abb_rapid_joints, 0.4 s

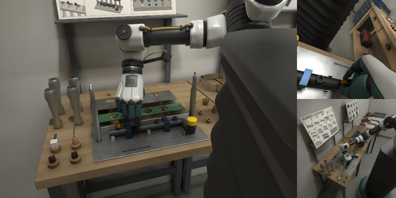R joints -2 42 88 78 -91 -97, 307 -384 55, 0 -1 -100, -8 100 -1, 4, tips 15 33 124, 16 60 125, 6 44 73, -10 40 65, -21 39 59. Torso joints 462. Base. Camera 191 156 393, 13 -89 -44, -99 -14 -2
MoveAbsJ [-1.5,42.2,87.7,78.3,-91.2,-96.8], vmax, fine, tool0;
g_MoveTo 4.0;
Set_thumb [14.7,32.8,124.2];
Set_index [16.1,59.7,125.0];
Set_middle [5.9,43.8,73.4];
Set_ring [-9.6,40.5,64.7];
Set_little [-21.2,39.3,58.7];
Set_torso [462.4];
Set_base [0.0,0.0,0.0];

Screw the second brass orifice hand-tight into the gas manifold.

MoveAbsJ [-23.5,52.7,103.4,77.5,-47.4,-50.2], vmax, fine, tool0;
g_MoveTo 0.0;
Set_thumb [15.7,43.7,121.0];
Set_index [17.1,50.4,121.8];
Set_middle [5.9,43.8,69.3];
Set_ring [-9.5,40.2,60.6];
Set_little [-20.3,39.3,55.0];
